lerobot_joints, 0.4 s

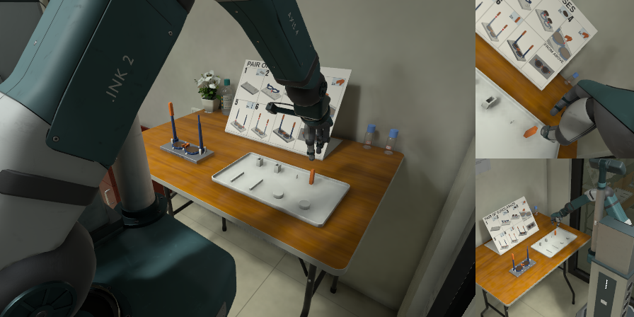R joints -89 32 101 7 0, 51 621 102, 0 6 -100, 0 100 6, 13, tips 15 27 124, 15 67 126, 6 44 74. Torso joints 516. Base. Camera 299 2 433, -56 67 -48, 77 63 -2
{"j1.pos": -89.5, "j2.pos": 31.7, "j3.pos": 101.3, "j4.pos": 6.6, "j5.pos": -0.4, "grip.pos": 14, "thumb_x.pos": 14.9, "thumb_y.pos": 27.3, "thumb_z.pos": 124.3, "index_x.pos": 15.0, "index_y.pos": 67.0, "index_z.pos": 125.9, "middle_x.pos": 6.3, "middle_y.pos": 44.0, "middle_z.pos": 74.3, "t1.pos": 515.9, "forward.pos": 0.0, "left.pos": 0.0, "turn_left.pos": 0.0}

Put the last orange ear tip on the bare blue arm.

{"j1.pos": -89.5, "j2.pos": 33.7, "j3.pos": 102.0, "j4.pos": 3.7, "j5.pos": -0.3, "grip.pos": 14, "thumb_x.pos": 14.9, "thumb_y.pos": 27.1, "thumb_z.pos": 124.3, "index_x.pos": 14.8, "index_y.pos": 66.8, "index_z.pos": 125.9, "middle_x.pos": 6.2, "middle_y.pos": 43.6, "middle_z.pos": 74.0, "t1.pos": 515.9, "forward.pos": 0.2, "left.pos": 0.0, "turn_left.pos": 0.0}
